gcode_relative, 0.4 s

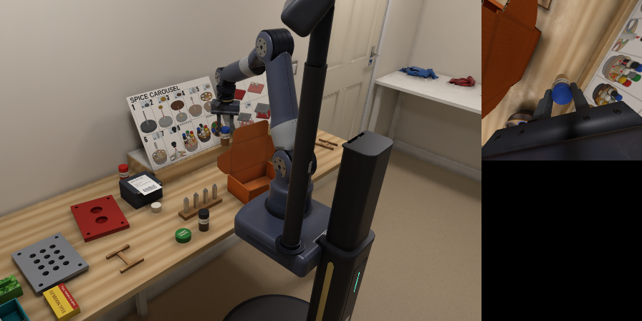R 486 -116 203, -1 0 -100, 78 62 -1, 37. Base. Camera -522 916 902, 57 -65 -50, -73 -68 5

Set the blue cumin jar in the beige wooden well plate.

G91 G1 X10.1 Y-95.7 Z-0.1 A0.2 B0.3 C-12.8 S25.4
